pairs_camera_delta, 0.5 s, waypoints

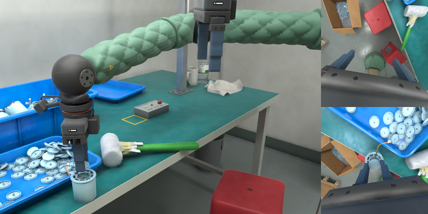R -184 129 698, -1 94 34, -6 -34 94, 32. L 95 -97 598, 0 94 34, -6 -34 94, 110. Camera 1206, 1 -94 -34

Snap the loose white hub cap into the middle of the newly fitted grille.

R: position x=+0 y=+19 z=+8 rotation rx=-0.2 ry=+0.0 rz=+0.0 grip=-10 | L: position x=+0 y=+0 z=+0 rotation rx=-0.1 ry=+0.0 rz=+0.0
